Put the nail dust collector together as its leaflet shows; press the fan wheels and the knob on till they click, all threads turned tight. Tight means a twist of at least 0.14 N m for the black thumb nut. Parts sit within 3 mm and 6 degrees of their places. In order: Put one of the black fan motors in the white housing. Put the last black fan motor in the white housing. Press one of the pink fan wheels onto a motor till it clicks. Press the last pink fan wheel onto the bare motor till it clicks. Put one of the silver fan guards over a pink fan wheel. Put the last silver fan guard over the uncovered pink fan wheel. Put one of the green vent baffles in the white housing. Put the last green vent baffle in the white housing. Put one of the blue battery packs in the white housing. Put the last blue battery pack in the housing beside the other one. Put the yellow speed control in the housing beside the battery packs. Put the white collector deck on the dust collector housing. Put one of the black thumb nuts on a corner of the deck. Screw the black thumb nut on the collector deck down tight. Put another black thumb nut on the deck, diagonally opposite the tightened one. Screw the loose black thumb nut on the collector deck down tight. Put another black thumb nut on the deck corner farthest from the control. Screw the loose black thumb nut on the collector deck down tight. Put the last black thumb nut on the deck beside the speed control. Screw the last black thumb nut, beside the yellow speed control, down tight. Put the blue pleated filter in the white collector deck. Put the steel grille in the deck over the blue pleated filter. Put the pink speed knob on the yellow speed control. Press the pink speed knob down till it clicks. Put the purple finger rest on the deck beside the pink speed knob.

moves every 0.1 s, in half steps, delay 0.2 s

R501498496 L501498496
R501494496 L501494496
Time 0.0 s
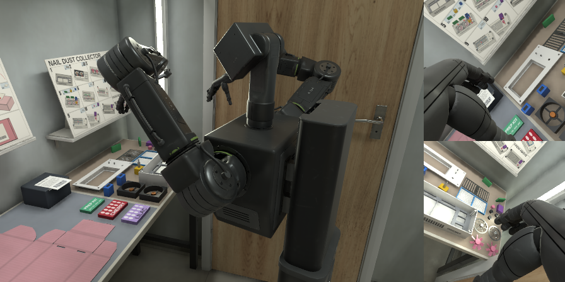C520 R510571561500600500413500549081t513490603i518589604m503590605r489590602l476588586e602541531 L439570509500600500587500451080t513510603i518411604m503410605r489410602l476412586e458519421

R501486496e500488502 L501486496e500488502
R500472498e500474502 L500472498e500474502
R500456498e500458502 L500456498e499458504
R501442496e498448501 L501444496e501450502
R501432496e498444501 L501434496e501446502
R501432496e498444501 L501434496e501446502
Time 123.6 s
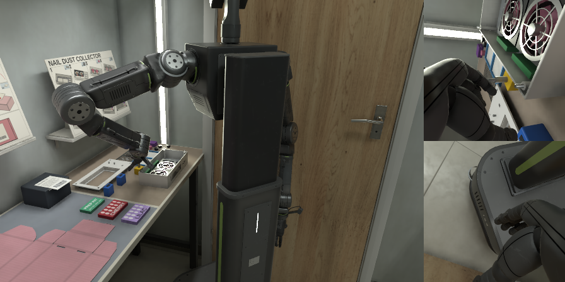C520 R587726551529582549458557429081t513490603i518589604m503590605r489590602l476588586e581606567 L422636538448583522469506405031t513491605i513431605m505463562r492467555l482467550e405546465

Lt500502500i500496500m500500501l500500501
Lm500500501r500500501l500500501
L500500498
Lt500501500
hold
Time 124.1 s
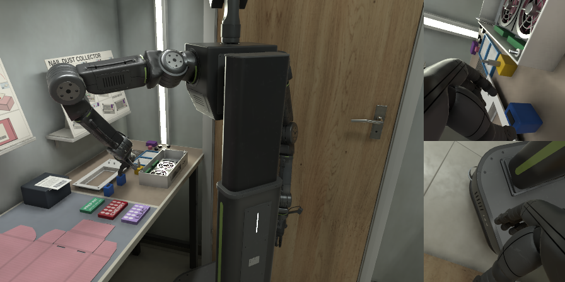C520 R588726551529582549458557429081t513490603i518589604m503590605r489590602l476588586e581606567 L416638535458588522467508406031t513491604i513431605m505463562r492466555l482467550e402538470

L498506501
L491518504
L486528505
L484532506
L484532506
L486526505
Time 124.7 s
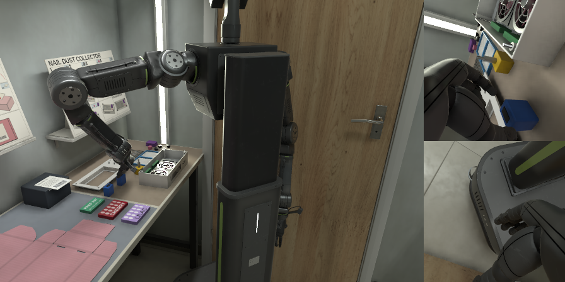C520 R588726551529582549458557429081t513490603i518589604m503590605r489590602l476588586e581606567 L414642535458588522468508406031t513491604i513431605m505463562r492466555l482467550e404543467

L491520504
hold
hold
hold
hold
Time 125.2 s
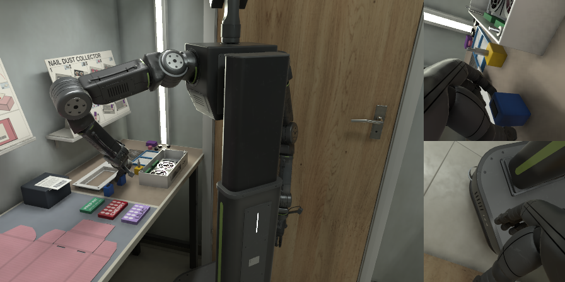C520 R588726551529582549458557429081t513490603i518589604m503590605r489590602l476588586e581606567 L412646536458588522468508406031t513491604i513431605m505463562r492466555l482467550e406548465

Lt500495500i500505500
hold
Lt500495500i500505500
Lt500496500i500505500
Lt500496500i500505500
Lt500496500i500505500
Lt500499500i500501500
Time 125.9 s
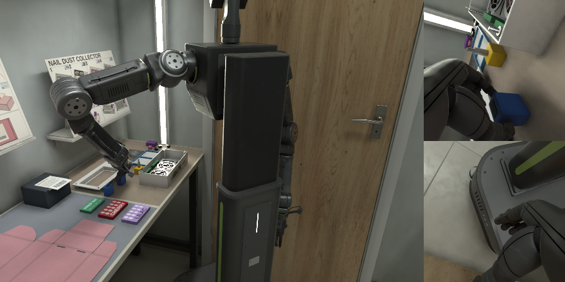C520 R588726551529582549458557429081t513490603i518589604m503590605r489590602l476588586e581606567 L412646536458588522468508406022t513485605i513437605m505463562r492466555l482467550e406548465

Lt500493499i500507499m500500499r500500499l500500499
Lt501486497i502514497m500500497r500500497l500500498
Lt501482496i502518495l501500498
Lm500500497l501500498
Lt502481496i502519495m500500497r500500498l501499498
Lt502481495i502518495r500500498
Lm500500497r500500498l500500498
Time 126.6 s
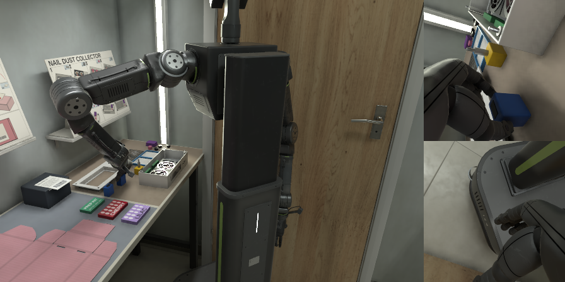C520 R588726551529582549458557429081t513490603i518589604m503590605r489590602l476588586e581606567 L412646536458588522468508406019t513483605i513440605m505463557r492466552l483466547e406548465

Lr500500498l500500498
hold
L502496500m500500498r500500498l500500498
L502476500
L503454503
L514426512501498502500m500499499r500499499l500499499
L527410523505498503500
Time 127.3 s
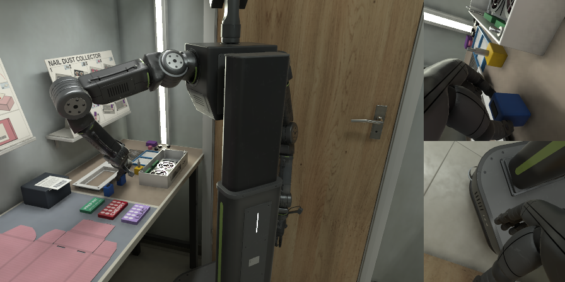C520 R587726551529582549458557429081t513490603i518589604m503590605r489590602l476588586e581606567 L412644536458588522468508406019t513483604i513440605m505463554r492466549l482466544e404544467

L548414545507496506500
L570434565509496506500
L585462579510496509500t501481495m500500499r499499499l500499499
L594484587511498507500
L598498593511498507500
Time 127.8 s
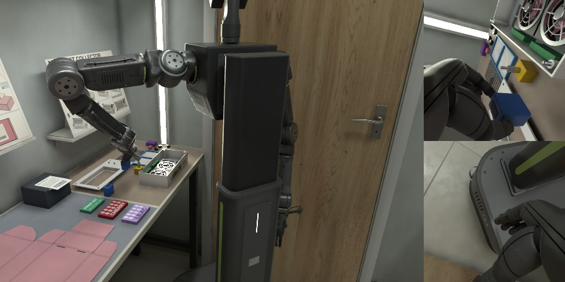C520 R587726551529582549458557429081t513490603i518589604m503590605r489590602l476588586e581606567 L420629544454586524470510405019t513483604i513440605m505462553r492465548l482465543e403542468

L601504598511500507500e591686500
L605506601511500507500e591672531
L603510600511500507500e592656554
L594516600511500505500
L581524597511498505500
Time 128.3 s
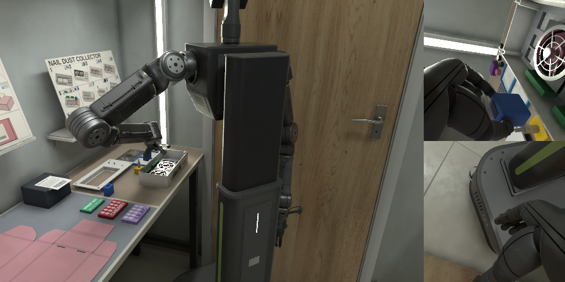C520 R588726551529582549458557429081t513490603i518589604m503590605r489590602l476588586e581606567 L440628563449581529471515406019t513483604i513440605m505462552r491464547l481464543e421578467

L557536586509498504500
L529546573507500504500
L505546553505500503500
L489540534
L489526518
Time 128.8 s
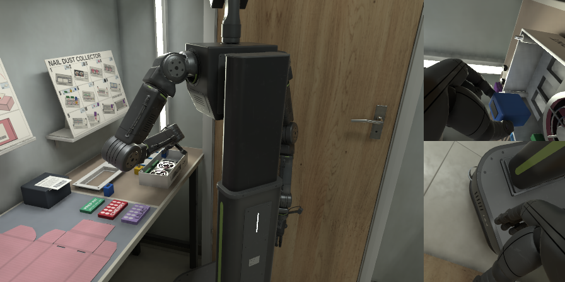C520 R588726551529582549458557429081t513490603i518589604m503590605r489590602l476588586e582606567 L452635581446577533471520406019t513483604i513440605m505462552r491464547l481464543e436596480

L492514506
Lt500482495r500499500
hold
hold
hold
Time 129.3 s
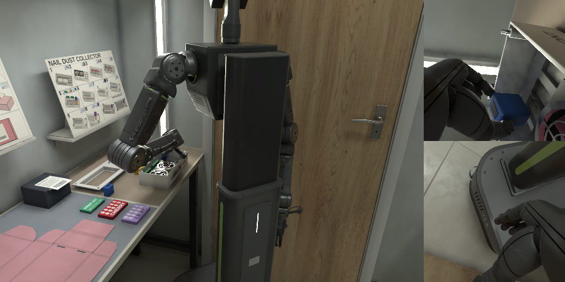C520 R588726551529582549458557429081t513490603i518589604m503590605r489590602l476588586e582606567 L450639585445577534471521406019t513483604i513440605m505462552r491464547l481464543e436597481

L500504500
L500510500
L500512498500502500500
L500512498
L500512498
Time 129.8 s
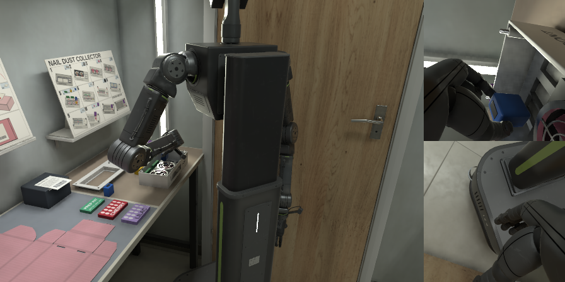C520 R588726551529582549458557429081t513490603i518589604m503590605r489590602l476588586e582606567 L450640585445577534471521406019t512483604i513440605m505462552r491464547l481464543e437597481

L502510499
L505506497
L505502495
L504500493
L499500496495500497500
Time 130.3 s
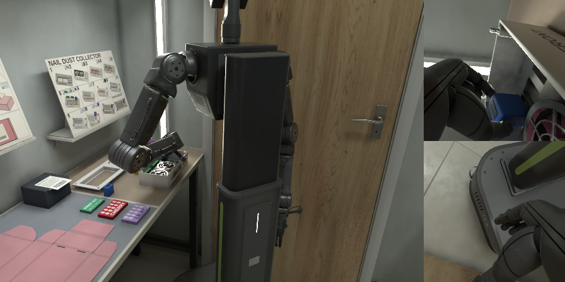C520 R588726551529582549458557429081t513490603i518589604m503590605r489590602l476588586e581606567 L451642585446577534471521407019t512483604i513440605m505462552r491464547l481464543e437598481

L496502501487500493500
L492504506482500489500
L494506509479500486500
L494506509479500484500
L494506509481500487500
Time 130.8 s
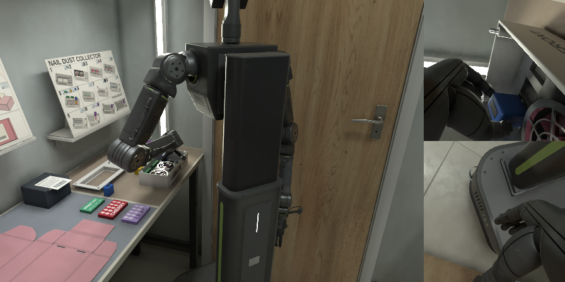C520 R588726551529582549458557429081t513490603i518589604m503590605r489590602l476588586e582606567 L450643585449581529471516405019t512482604i512439605m505462552r491464547l481464543e434597484

L494504507484500490500
L495504505489500493500
L498502501493500494500
hold
hold
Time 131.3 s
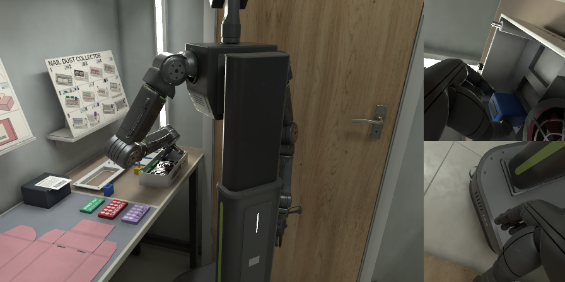C520 R588726551529582549458557429081t513490603i518589604m503590605r489590602l476588586e581606567 L449645586455588519472507404019t512483604i513440605m505462552r491464547l481464543e431596488

hold
hold
Lt501489498i501512498
Lt500498500i500502500
Lt500501500i500499500
Lt500501500i500499500
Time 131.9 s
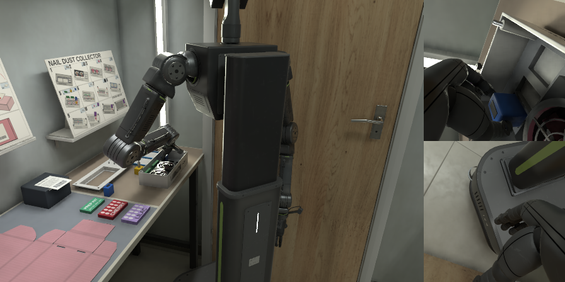C520 R588726551529582549458557429081t513490603i518589604m503590605r489590602l476588586e582606567 L449645586457588518473506404019t512483604i512439605m505462552r491464547l481464543e431596489

Lt500502500i500498500
Lt500502500i500498500
Lt500504500i500496500m500501503r500501502l500501502
Lm500500505l500501503
Lm500500506r500502505l500501503
Lt501501500m500500505r500501503l501502504
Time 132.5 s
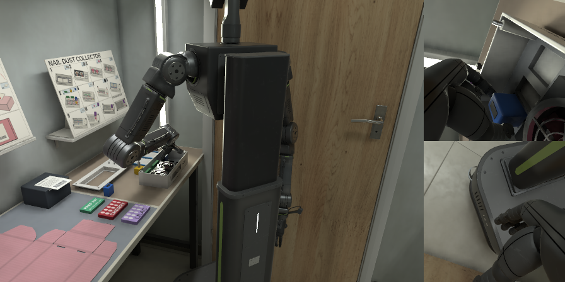C520 R588726551529582549458557429081t513490603i518589604m503590605r489590602l476588586e581606567 L449645586457588518473506404026t512487604i512435605m505463554r491464548l481465544e431596489

Lm500500504l501501503
Lm500501504r500500502l500500502
Ll500500501
Ll500501502
Lr500500502l501501502
hold
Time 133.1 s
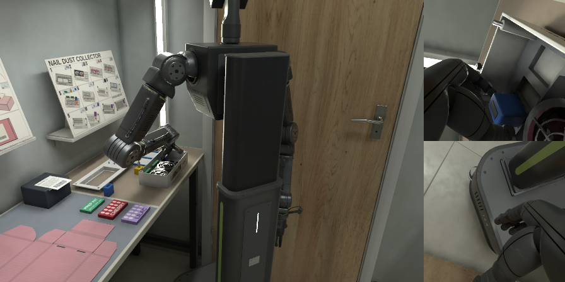C520 R588726551529582549458557429081t513490603i518589604m503590605r489590602l476588586e581606567 L449645586457588518473506404027t512488604i512433605m505464562r491466554l482468550e431596489

L500498500t501501501
L499482498r500500501
L498460493
L486440474500500498500
L471432450499500496500t500500499e444446459
L454446420500502494500
L441466399498502493500
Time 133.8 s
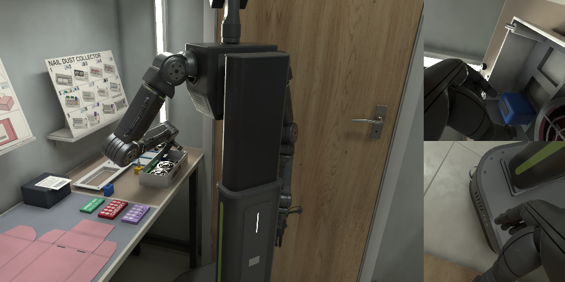C520 R588726551529582549458557429081t513490603i518589604m503590605r489590602l476588586e581606567 L448638584457588518473506404028t513489605i512433605m505464562r491466555l482467550e426592486

L434488384498502493500
L431500380498500491500
L431506380498500491500
L431508380
L431508380498502493500
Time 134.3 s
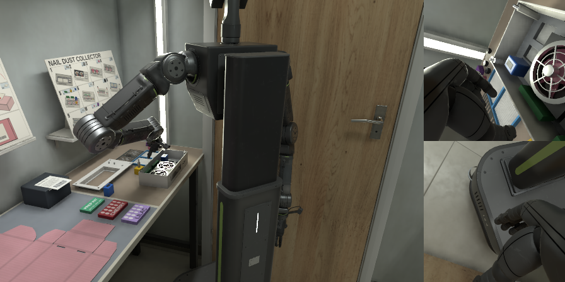C520 R588726551529582549458557429081t513490603i518589604m503590605r489590602l476588586e581606567 L435633562462591518473507404028t513489604i512433605m505464562r491466555l482467550e413567468

L433510380498502493500
Re502500500 L437510381498504491500e429340577
L440510384498504491500e438364600
L436506385498504491500
L434506384498502491500
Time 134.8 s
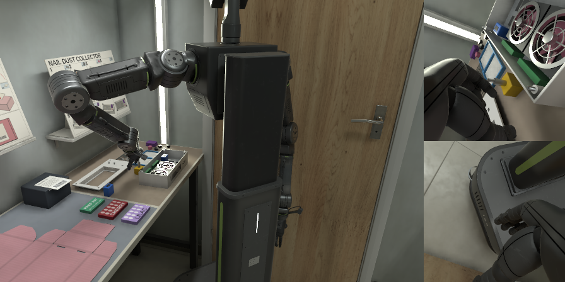C520 R587726551529582549458557429081t513490603i518589604m503590605r489590602l476588586e582606567 L422635537467593517472508404028t513489604i512433605m505464562r491466555l482467550e400535473

L441506397498502493500
L452504414497500495500
L469502443
hold
L495500488
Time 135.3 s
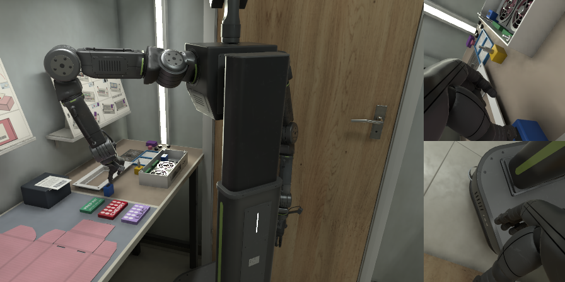C520 R587726551529582549458557429081t513490603i518589604m503590605r489590602l476588586e582606567 L411637518472595517471509405028t513489604i512433605m505464562r491466555l482467550e397525481

L499500498500500500500
hold
hold
hold
L498512501t500502500i501498500
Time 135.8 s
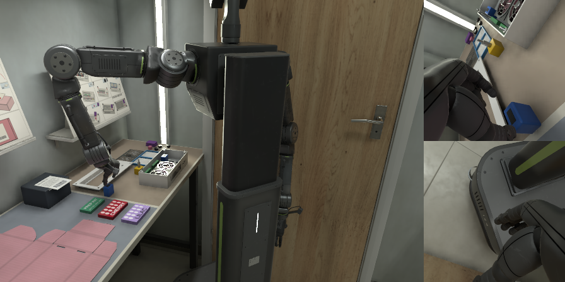C520 R587726551529582549458557429081t513490603i518589604m503590605r489590602l476588586e582606567 L409637514473595517471508405028t513489604i512433605m505464562r491466555l482467550e397525481

L493526502
L491536504
L489536503i500499500
L491532504
L493524502
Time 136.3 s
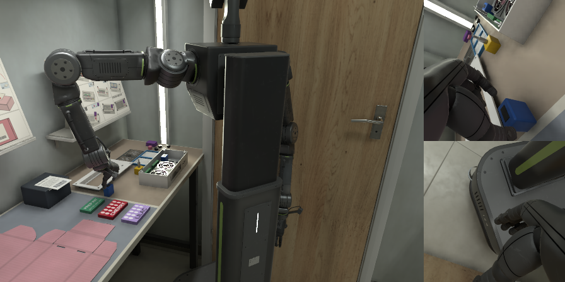C520 R587726551529582549458557429081t513490603i518589604m503590605r489590602l476588586e582606567 L407642514473595517471508405030t513491604i513431605m505464562r491466555l482467550e398530477

L498516501
hold
hold
hold
L500498500
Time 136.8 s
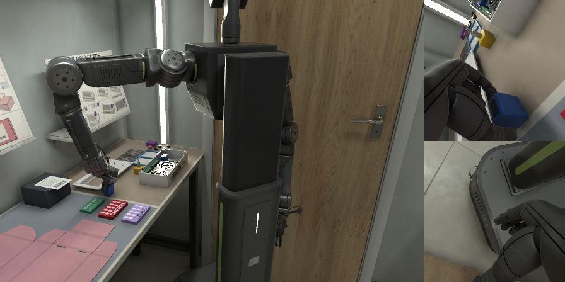C520 R587726551529582549458557429081t513490603i518589604m503590605r489590602l476588586e582606567 L406646515473595517471508405030t513491604i513431605m505464562r491466555l482467550e400533473

hold
Lt500494500i500505500
hold
Li500505500
Lt500496500i500505500
Lt500496500i500505500
Li500505500
Lt500498500
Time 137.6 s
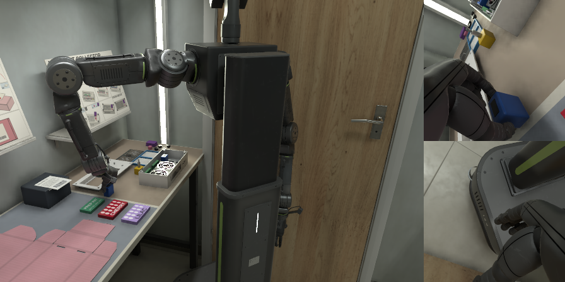C520 R587726551529582549458557429081t513490603i518589604m503590605r489590602l476588586e582606567 L406646514473595517471508405021t513485604i513437606m505464562r491466555l482467550e400533474

Lt500491499i501510498m500500498r500500499l500499499
Lt501484497i502516496m500500497r500500498l500500498
Lt501482496i502517495l501500498
Lt501480495i502519495m500500497r500500498l501500498
Lm500500497r500500498l501500498
Lr500500498
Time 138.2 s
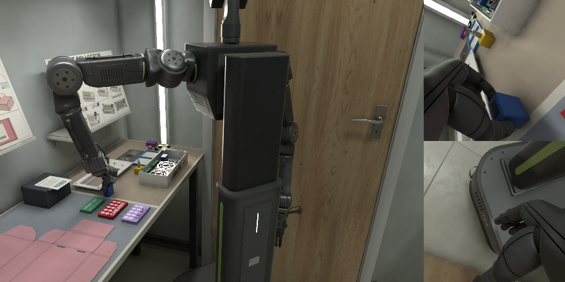C520 R587726551529582549458557429081t513490603i518589604m503590605r489590602l476588586e582606567 L406646514473595517471508405018t513483604i513440605m505464559r492466553l483467548e400533474

Lm500500497r500500498l500500498
hold
Lm500500497r500500498l500500498
hold
hold
L503498503m500499499r500499498l500499499
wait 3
